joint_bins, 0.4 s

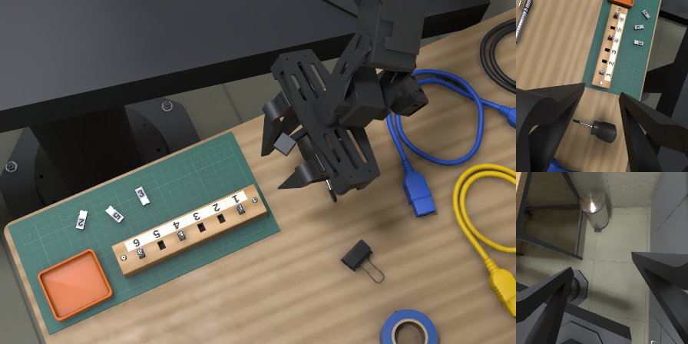R joints -30 -28 128 32 67 113, 334 -512 192, 47 29 -83, 48 -88 -4, 66. L joints 23 -3 116 27 54 110, 374 257 122, 9 -44 -89, -98 -20 0, 39. Camera 651 144 944, -32 10 -94, 25 97 2

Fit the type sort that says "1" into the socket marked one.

128 128 128 128 128 128 255 125 124 128 128 133 127 152
